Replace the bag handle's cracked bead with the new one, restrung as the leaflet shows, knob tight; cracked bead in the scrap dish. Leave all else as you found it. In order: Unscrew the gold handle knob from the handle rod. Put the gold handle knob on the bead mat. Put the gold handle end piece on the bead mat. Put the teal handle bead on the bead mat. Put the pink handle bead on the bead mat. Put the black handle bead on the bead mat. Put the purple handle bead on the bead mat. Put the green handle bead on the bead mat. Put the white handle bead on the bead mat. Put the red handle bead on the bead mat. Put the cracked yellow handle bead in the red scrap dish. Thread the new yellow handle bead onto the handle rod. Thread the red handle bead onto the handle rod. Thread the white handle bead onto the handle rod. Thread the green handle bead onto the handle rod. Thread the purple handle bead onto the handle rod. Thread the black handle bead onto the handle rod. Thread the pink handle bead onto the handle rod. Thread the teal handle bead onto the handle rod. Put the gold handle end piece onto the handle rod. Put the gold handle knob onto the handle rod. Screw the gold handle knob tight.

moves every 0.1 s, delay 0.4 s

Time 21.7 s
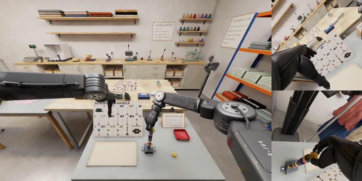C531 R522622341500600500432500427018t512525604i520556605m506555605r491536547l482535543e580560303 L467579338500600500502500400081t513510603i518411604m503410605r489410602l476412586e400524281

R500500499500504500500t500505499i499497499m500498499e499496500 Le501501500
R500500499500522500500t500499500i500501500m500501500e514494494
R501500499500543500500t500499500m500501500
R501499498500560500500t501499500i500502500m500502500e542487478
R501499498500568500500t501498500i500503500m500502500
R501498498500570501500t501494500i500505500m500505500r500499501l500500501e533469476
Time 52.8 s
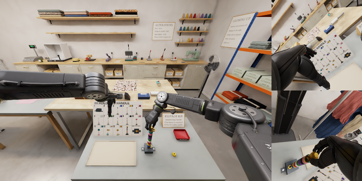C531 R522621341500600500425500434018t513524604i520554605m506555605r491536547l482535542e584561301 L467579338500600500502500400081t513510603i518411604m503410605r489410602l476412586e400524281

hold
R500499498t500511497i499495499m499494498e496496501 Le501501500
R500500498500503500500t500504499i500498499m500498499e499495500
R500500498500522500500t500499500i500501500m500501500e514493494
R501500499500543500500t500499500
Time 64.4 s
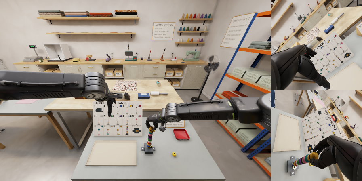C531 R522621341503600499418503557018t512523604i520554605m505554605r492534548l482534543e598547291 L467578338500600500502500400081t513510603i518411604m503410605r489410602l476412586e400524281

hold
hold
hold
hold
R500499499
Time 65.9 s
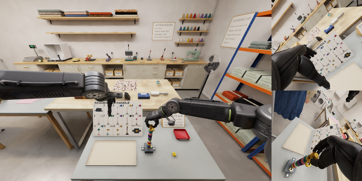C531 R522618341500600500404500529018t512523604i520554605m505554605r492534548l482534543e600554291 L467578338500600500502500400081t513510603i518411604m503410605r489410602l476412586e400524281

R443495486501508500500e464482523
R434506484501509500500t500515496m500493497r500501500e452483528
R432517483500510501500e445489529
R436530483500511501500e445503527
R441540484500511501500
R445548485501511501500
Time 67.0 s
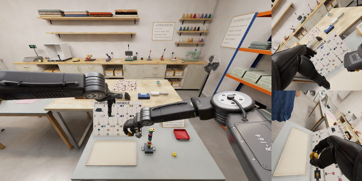C531 R486627333501600499412501547018t513523605i520554605m505554605r492536547l482535543e573552305 L467578338500600500502500400081t513510603i518411604m503410605r489410602l476412586e400524281

R450554487501511501500
R452555487501510500500
R459556489501509500500e455563472
R469557491501507500500e464566465
R482553493e477562463
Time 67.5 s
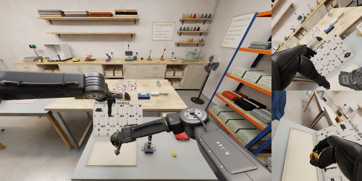C531 R464651328500600499421501561018t513523605i520554605m505554605r492536547l482535543e549578307 L467578338500600500502500400081t513510603i518411604m503410605r489410602l476412586e400524281

R493547495e485550466
R500532497e492533476
hold
R503507499
hold
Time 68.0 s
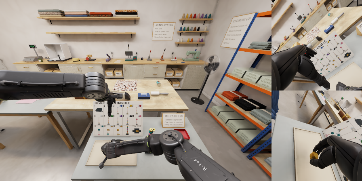C531 R450671325500600499427501568018t513523605i520554605m505554605r492536547l482535543e536597298 L468578338500600500502500400081t513510603i518411604m503410605r489410602l476412586e401524281

hold
hold
hold
hold
R502499499
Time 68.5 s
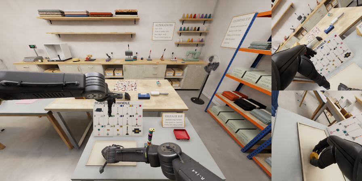C531 R449679325500600500427500569018t513523605i520554605m505554605r492536547l482535543e534605292 L467578338500600500502500400081t513510603i518411604m503410605r489410602l476412586e400524281

hold
R502499500
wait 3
R501500499t501511497i499495498m500495498
Rt500504499i500498499m500498499e500504497
Rt500499500i500501500m500501500
Rt500499500i500501500m500501500
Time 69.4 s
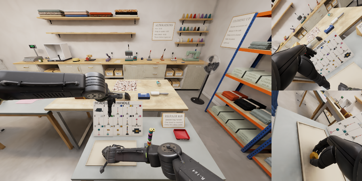C531 R450680325500600500427500569018t513523605i520554605m505554605r492536547l482535543e534605292 L467578338500600500502500400081t513510603i518411604m503410605r489410602l476412586e400524281

Rt500498500i500502500m500502500
R501498499t500498500i500502500m500502500
R502486498t500495500i500506500m500506500r500499501l500500501e506502500
R503471499500501500500i500506500m500506500r500499504l500499503e513502501
R510458501500504500500m500505500r500499503l500499502
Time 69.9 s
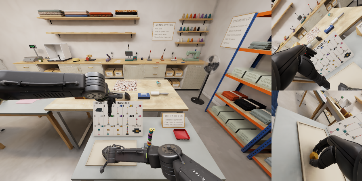C531 R450680325500600500427500569022t513521605i520556605m505555605r492536547l482535543e534606291 L467578338500600500502500400081t513510603i518411604m503410605r489410602l476412586e400524281

R519450503500508500500r500499506l501499504
R532447507500514500500
R542447509500518500500l500499503e541486514
R549447511500521500500r500500502e543482514
R552447511500522500500l500500502e542480513
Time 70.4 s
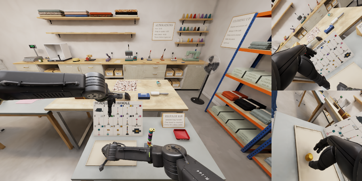C531 R451671325500600500429500570034t513516605i520562605m505562605r492535551l482534546e538607292 L468579338500600500502500400081t513510603i518411604m503410605r489410602l476412586e400524281

R553446511500523500500e540473514
R553447511500523500500e538461517
R552447511500523499500e536448520
R552447511499523499500e534439519
R553448511499523499500e531428517
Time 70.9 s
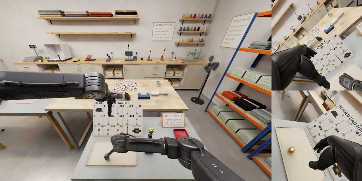C531 R470648330499600500452499588034t513516605i520562605m505563605r492534556l482533550e557599298 L467578338500600500502500400081t513510603i518411604m503410605r489410602l476412586e400524281

R553449511499523499500e530421512
R553454511499521499500e529422505
R555462511499517499500e531428496 Le501500501
R560473511499512499500e538436487
R565484512e544448479
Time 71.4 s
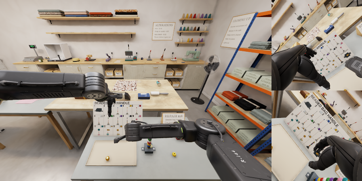C531 R491627334499600501482499598034t513516605i520562605m505563605r492534556l482533550e571575305 L467578338500600500502500400081t513510603i518411604m503410605r489410602l476412586e400524281

R563497511e544466476
R554508509499500500500e537487478
R538519506e526503485
R524525504500498500500e514511492
R512521502e506511497
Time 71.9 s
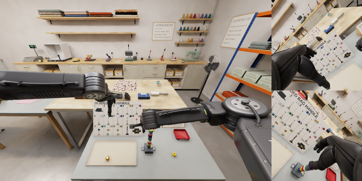C531 R512617339500600500497500600034t513516605i520562605m505563605r492534556l482533550e583555302 L467579338500600500502500400081t513510603i518411604m503410605r489410602l476412586e400524281

hold
R501504499
hold
hold
hold
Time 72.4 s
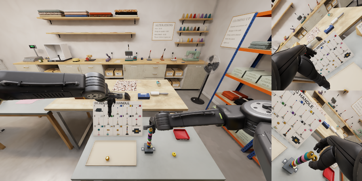C531 R524624341499600500496500600034t513516605i520562605m505563605r492534556l482533550e593553296 L467579338500600500502500400081t513510603i518411604m503410605r489410602l476412586e400524281

hold
hold
R499500499
hold
R499499499
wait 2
R500500499500501500500t500506500i500495500m500494500
R500500499500502500500t500512500i500489500m500489500
Rt500512500i500488500m500488500
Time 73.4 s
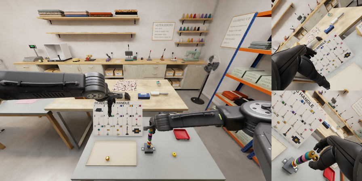C531 R524625342500600500496500600034t513516605i520562605m505563605r492534556l482533550e594554296 L467578338500600500502500400081t513510603i518411604m503410605r489410602l476412586e400524281

Rt500503499i500498499m500498499
Rt501508498i499497499m500496498r500500498l500500499
Rt501513496i499495498m500495497l500500498
Ri499494499m500493498r500500497l501500498
R500497499l501500498
R500485499t501511496i499494498r500500498l501500498
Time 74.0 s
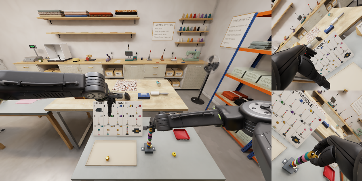C531 R524625342500600500497500600015t513525604i520553605m505553605r492534556l482533550e593554296 L467578338500600500502500400081t513510603i518411604m503410605r489410602l476412586e400524281

R496472498t501512496i499494498m499493497r500500498l500500498
R480468493r500500498l500500498
R460473488500498500500t501513496m500492497r499500498l500500498e471483515
R442486484500497499500r499500498e450480524
R433500482500496499500r500500498l500500498e438485527
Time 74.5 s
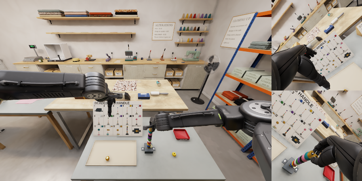C531 R524623342500600500497500600011t513528604i520551605m505552605r492534552l483533547e594552295 L467578338500600500502500400081t513510603i518411604m503410605r489410602l476412586e400524281

R433517482500496500500e432490525
R438532483500495500500e435504521
R445545484500495501500m499492497r500501499l500501499
R452553486500495500500
R455558487501496501500
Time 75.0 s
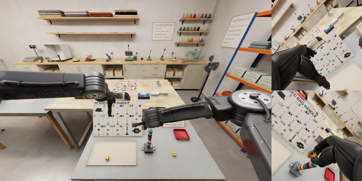C531 R509616338500600500495500600011t513528604i519551605m506552605r492534549l482533545e581547302 L467578338500600500502500400081t513510603i518411604m503410605r489410602l476412586e400524281

R457560487501496501500
R457561487501496501500t500513496r499501499l500501500
R457561487501496501500
R456561487501495501500e460562487
R458561488501495501500e466570480
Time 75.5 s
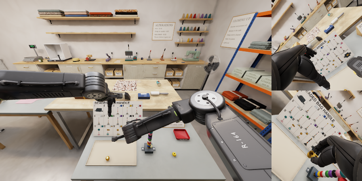C531 R486633332501600500489501599011t513528604i519551605m505552605r492535548l482534543e557555309 L467578338500600500502500400081t513510603i518411604m503410605r489410602l476412586e400524281

R465561489e475575473
R474561491500497501500e480574468
R485556494e489565466
R495548497e494553469
R501532498501500500500e498535478
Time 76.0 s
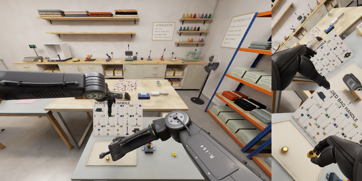C531 R468658328500600500483500598011t513528604i519551605m505552605r491535547l482535543e540578306 L467579338500600500502500400081t513510603i518411604m503410605r489410602l476412586e400524281

R504518499
hold
hold
hold
hold
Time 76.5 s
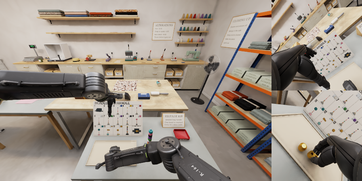C531 R461678326500600499480501598011t513528604i519551605m505552605r491535547l482535543e534602294 L468579338500600500502500400081t513510603i518411604m503410605r489410602l476412586e400524281

hold
hold
R502499499
hold
hold
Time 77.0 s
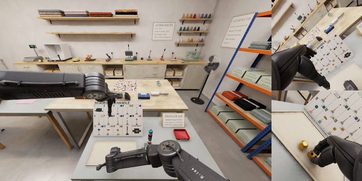C531 R461680326500600500480500598011t513528604i519551605m505552605r491535547l482535543e534603293 L467578338500600500502500400081t513510603i518411604m503410605r489410602l476412586e400524281

hold
R501500499t500510497i500496499m499494497r500501500
R501501499t500503499i500499500m500498499r500501500e501505496
Rt500499500i500501500m500501500r500499500
Rt500499500i500501500m500501500r500499500
Rt500498500i500502500m500502500
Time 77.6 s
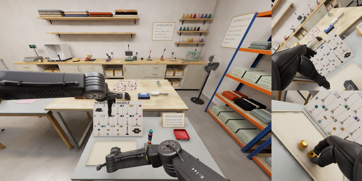C531 R461680326500600500480500598011t513528604i519551605m505552605r491535547l482535543e535603293 L467578338500600500502500400081t513510603i518411604m503410605r489410602l476412586e400524281

R501497499t500498500i500503500m500502500
R501486499t500494500i500506500m500506500r500500501l500499501e506501501
R502472500t500489500i500511500m500511500r500498502l500500502e514502502
R509457502500501503500i500508500m500509500r500499505l500499504e526493510
R519447504500502506500i500505500l500499502e537485516
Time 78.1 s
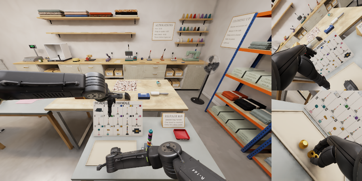C531 R462681326500600500480500598015t513526604i520553605m505553605r491535547l482535543e535605292 L467579338500600500502500400081t513510603i518411604m503410605r489410602l476412586e400524281

R530443507499503510500l501498503e551479518
R539442509498504513500r500500502l501499503e560479515
R544442511498505515500e565479509
R546442511498505516500r500500502e566478504
R546443511498505516500r500500502l500500501e565477499
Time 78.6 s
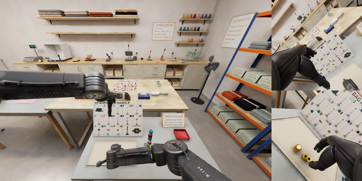C531 R465667327496600500482499598037t513515604i520564605m505564605r491534552l481534546e546602297 L468578338500600500502500400081t513510603i518411604m503410605r489410602l476412586e401524281

R546443511498506516500i500501500e563477494
R546443511498506516500e562477489
R547444511498505517500
R548446511498505518500
R550450511498505517500
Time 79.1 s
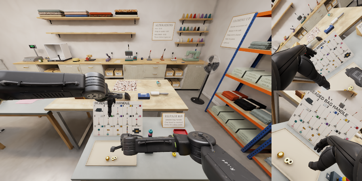C531 R479646331478597499488499599038t513514604i520564605m505565605r491534555l482533549e567595299 L467579338500600500502500400081t513510603i518411604m503410605r489410602l476412586e400524281

R555459512498504513500
R560470512
R563483513
R560495511
R545512508
